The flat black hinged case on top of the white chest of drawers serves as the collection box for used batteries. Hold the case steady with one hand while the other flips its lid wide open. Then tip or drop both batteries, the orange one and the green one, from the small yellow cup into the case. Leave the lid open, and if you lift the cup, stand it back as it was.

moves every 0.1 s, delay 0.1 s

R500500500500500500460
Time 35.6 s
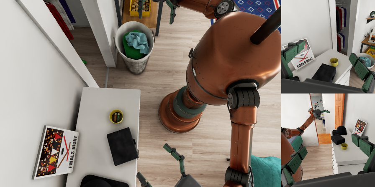C571 R519657394492520402402480504138e560715495 L512663244429514569568537563138e616717219

R499504490501502498460 L499504499499500499500
R498511475503505495460 L497510498497501496500
R496518458505508492460 L494517496495502493500
R495523447507510490460 L492522494493502491500
R494525442507511488460 L491525493492503490500
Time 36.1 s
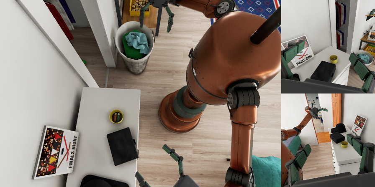C571 R518661385487524404401487509112e559712495 L511667243431520570571535561138e616715218

R494526440507512488460 L491527493492503490500
R494527441507513488460e469470479 L490527493492503490500
R495527440507513488460 L490528494491502489500
R495526440508512488460 L490527493491502489500
R494526440508512488460 L490528493491502489500
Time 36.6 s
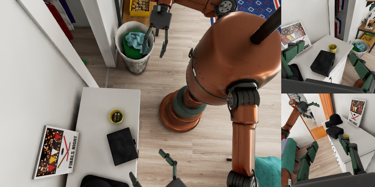C571 R516674356476540411404504528062e544698484 L506680239439540569580530553138e614705215

R494526440508512488460 L490528493491503489500
R494527440508513488460 L490528493491503489500
R494526440508513488460 L491527493491503489500
R494526440508513488465 L491527493492502490500
R495526439507512488500 L491528493492502490500
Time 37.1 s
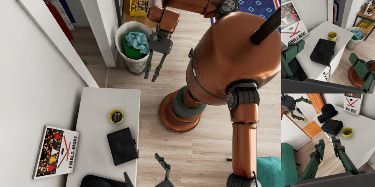C571 R513684332470553421412516544021e531688466 L502692237450557565586523546138e610697214

R495527439507512488500 L490528493491502490500
R495527439507512488500 L490528493491503489500
R495527440508513488500 L490529493491503489500
R495527440508513488500 L489531492491502489500
R495527440508513489500 L489532491491502490500
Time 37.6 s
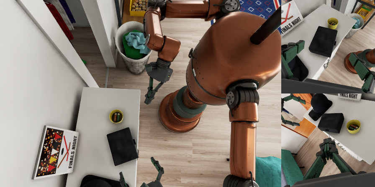C571 R511696306468567433425525561000e523680435 L498704233463571560591514539138e602689213

R495528440507512488500 L488534490491502490500
R496531442507513488500 L487535490492502490500
R496536446508513488500 L486535491492502491500
R496542450508513488500 L487533492493502492500
R497544458507512488500 L488530492494502494500
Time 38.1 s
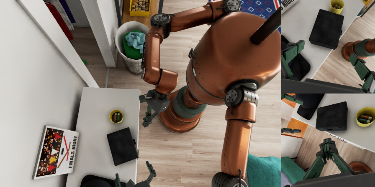C571 R509710280471581449443528577000e527676402 L492720229477583552594504535138e590687216

R499544467506511490500 L490525494495501495500
R500533480504508493500 L493518496496501496500
R500518491502505496500
R500506498
hold
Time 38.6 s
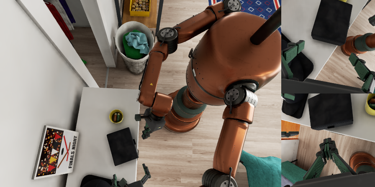C571 R508724269476588459457528585000e535678382 L488729226484586548594499533138e581689219

hold
hold
hold
R498506499 L498509503
R496513499 L495519507
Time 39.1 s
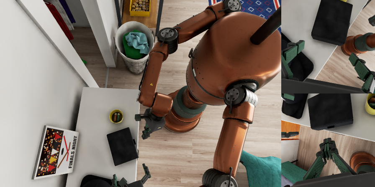C571 R508724269476588458457529586000e536679382 L488729226484587547594500533138e581689219

R493520497 L494528512
R492524496 L493530515
R491526495 L494528515
R491526496500501501500 L496525514
R492524496 L497521513
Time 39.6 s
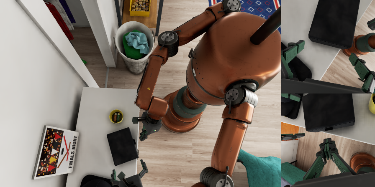C571 R504734267476588459457529586000e537683380 L486740231484587547594500533138e580694220

R492523497 L497518512
R492519497 L497516510
R493515498 L498514508
R495509499 L499509505
L500503503
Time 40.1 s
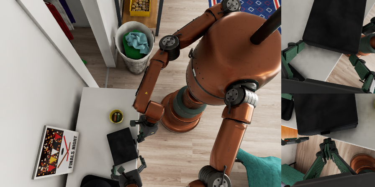C571 R501743265475588459457528586000e540687377 L484748236484587547594500533138e580699221

hold
L500499501500500501484
L500499501
hold
hold
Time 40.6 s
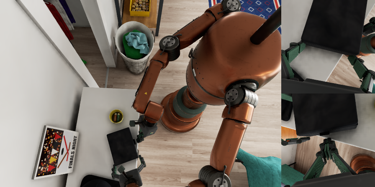C571 R501743265475588459457528586000e540687377 L484749236483587547594500533130e580699221

hold
hold
hold
L501499501500501500490
hold
hold
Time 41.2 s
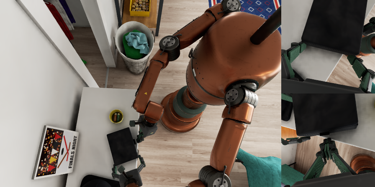C571 R501743265475588459457528586000e540687377 L484748236483587547595500533129e580699221

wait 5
R501498501
L501498502
hold
hold
L500499501
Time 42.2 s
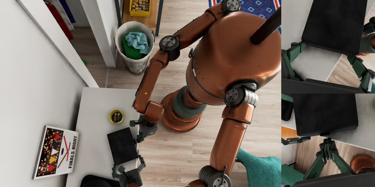C571 R501743265475588459457528586000e540687377 L484748236484587547595500532129e581699220

hold
R499499501
R495497500
R491493498
R492485498
R494478499499501500500
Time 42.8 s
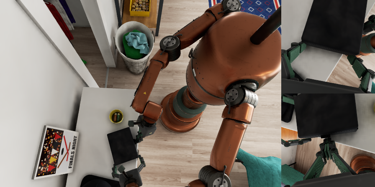C571 R499741265475588459457528586000e540686376 L484748236484587547595500532129e580699221

R491468499499501502500
R485460498498500506500 L501499501500500500500
R475456499496500512500e495481506
R467456499494500518500e491484513
R459459499493501521500e490487515
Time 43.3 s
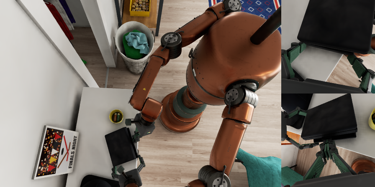C571 R493727263468584456455527585000e540679375 L484748236484587547594499533129e580699221

R457463497492500523500e491489513
R453470496492500523500e494493509
R450478494492500523500e497498504
R448488494493500522500
R450496494493500520500
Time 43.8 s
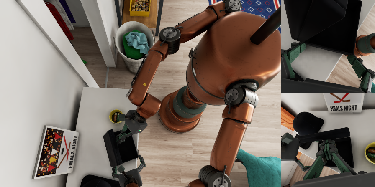C571 R473713261443563448448521583000e537675379 L484748236484587547594500533129e580699221

R457502493495500514500
R466505493497500508500
R480504495
R491503498
hold
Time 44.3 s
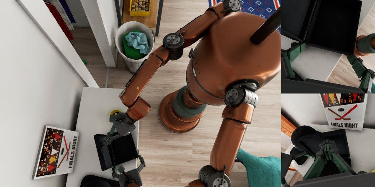C571 R457714258434551445444516581000e542677372 L484748236484586548595500533129e580699221

hold
R500500502
R502499502 L500499501500500500510
R511498507500499501500
R523499515500498502530e475493537
